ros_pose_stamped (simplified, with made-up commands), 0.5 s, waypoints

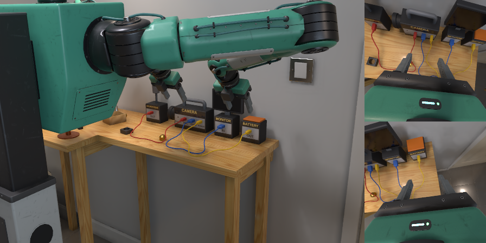R 561 -269 1040, 56 0 -83, -1 -100 -1, 70. L 563 6 1041, 58 1 -81, 1 -100 0, 70. Base. Camera -583 -871 1396, 77 57 -30, 59 -81 -2
right_pose: {position: {x: 0.5606, y: -0.2692, z: 1.0405}, orientation: {x: -0.956, y: 0.007, z: -0.293, w: 0.004}}
right_gripper: {position: 0.0697}
left_pose: {position: {x: 0.5632, y: 0.0065, z: 1.0414}, orientation: {x: -0.953, y: -0.002, z: -0.304, w: 0.003}}
left_gripper: {position: 0.0700}
base: {forward: 0.0000, left: 0.0000, turn_left: 0.000}

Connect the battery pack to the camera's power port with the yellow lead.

right_pose: {position: {x: 0.5502, y: -0.2725, z: 1.0493}, orientation: {x: -0.956, y: 0.007, z: -0.292, w: 0.004}}
left_pose: {position: {x: 0.5522, y: 0.0091, z: 1.0502}, orientation: {x: -0.953, y: -0.003, z: -0.302, w: 0.004}}
